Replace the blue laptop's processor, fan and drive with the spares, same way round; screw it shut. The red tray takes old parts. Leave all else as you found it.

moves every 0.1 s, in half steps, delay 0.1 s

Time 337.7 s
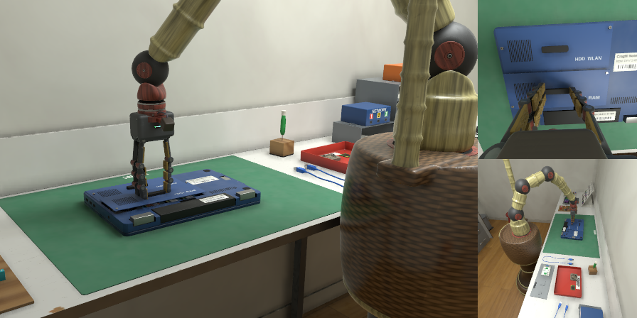C516 R452597528500600500580500559054e524452515

hold
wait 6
R502494500
R502492500
hold
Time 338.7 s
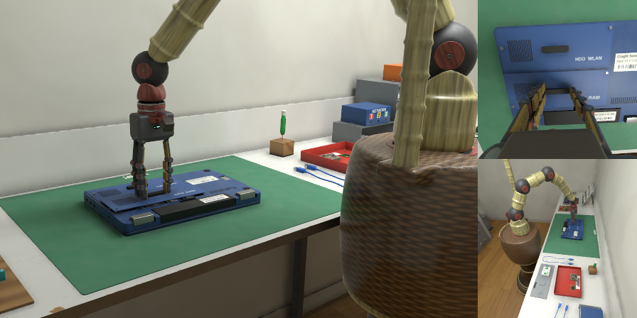C516 R451597528500600500580500559054e524452515

R504496501
R504500501
hold
R502498500
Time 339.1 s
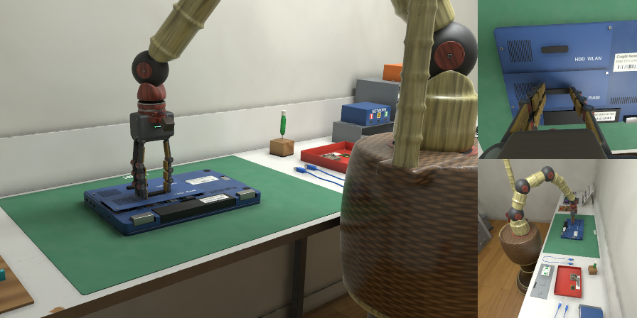C516 R452597528500600500580500559054e524452515

hold
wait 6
R504494499
R504492499
hold
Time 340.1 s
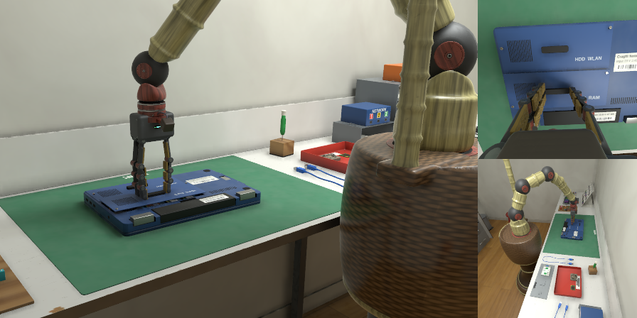C516 R452597528500600500580500559054e524452515

R502496500
hold
R502500500
hold
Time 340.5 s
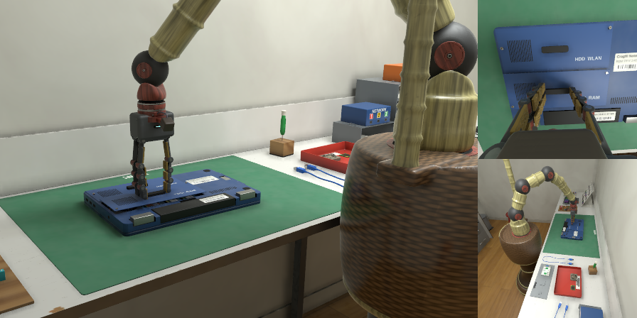C516 R452597528500600500580500559054e524452515

hold
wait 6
R502498500
R502500500
R502502500
